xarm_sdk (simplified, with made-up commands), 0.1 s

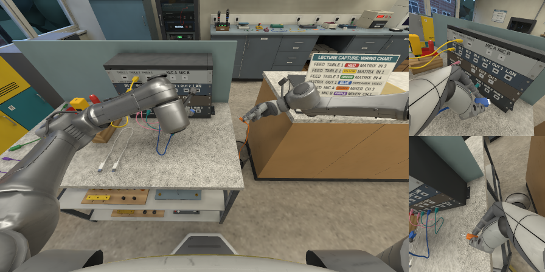R 611 -185 997, -30 85 -43, 81 -1 -59, 2, tips 16 35 135, 18 58 135, 7 48 67, -11 47 60. L 603 72 1046, 58 -44 -69, -60 -80 1, 7, tips 15 -30 134, 18 -60 136, 7 -48 67, -11 -46 60. Base. Head 0 48. Camera 135 -1 1410, 67 0 -74, 0 -100 0
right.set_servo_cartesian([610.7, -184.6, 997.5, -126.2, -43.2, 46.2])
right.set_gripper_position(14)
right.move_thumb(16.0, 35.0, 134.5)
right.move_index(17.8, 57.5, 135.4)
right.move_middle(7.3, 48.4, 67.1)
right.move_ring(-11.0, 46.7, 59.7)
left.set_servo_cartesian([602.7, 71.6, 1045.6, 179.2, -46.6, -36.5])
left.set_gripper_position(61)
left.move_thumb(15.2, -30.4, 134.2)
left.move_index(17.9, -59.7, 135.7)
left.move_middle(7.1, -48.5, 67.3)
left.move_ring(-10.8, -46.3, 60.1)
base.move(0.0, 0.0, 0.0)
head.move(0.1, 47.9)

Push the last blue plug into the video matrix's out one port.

right.set_servo_cartesian([610.7, -184.6, 997.6, -126.2, -43.2, 46.2])
right.set_gripper_position(0)
right.move_thumb(20.0, 51.0, 129.5)
right.move_index(20.5, 41.7, 129.6)
right.move_ring(-11.0, 47.4, 59.7)
left.set_servo_cartesian([650.7, 96.9, 1065.5, 180.2, -45.6, -20.2])
left.set_gripper_position(0)
left.move_thumb(20.2, -65.4, 121.2)
left.move_index(23.5, -28.5, 119.6)
left.move_middle(7.0, -48.4, 67.1)
left.move_ring(-10.8, -46.3, 60.0)
head.move(0.1, 47.7)
